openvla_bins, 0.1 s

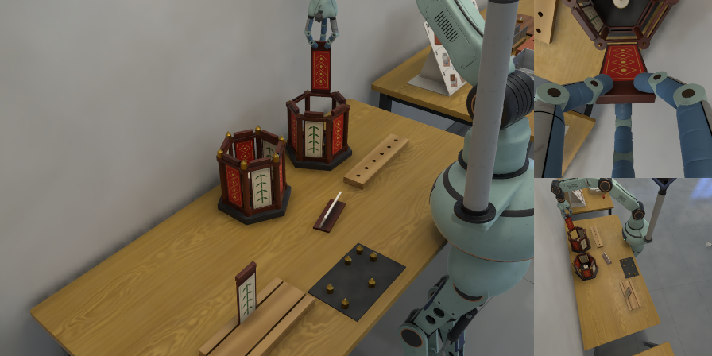R 173 -427 1765, 3 80 60, -73 -39 56, 21, tips 0 -20 147, 19 11 148, -11 7 147. Base. Camera 1069, -4 -81 -59

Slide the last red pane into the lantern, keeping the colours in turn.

128 130 129 128 128 128 11 128 128 128 128 128 128 128 128 128 128 128 128
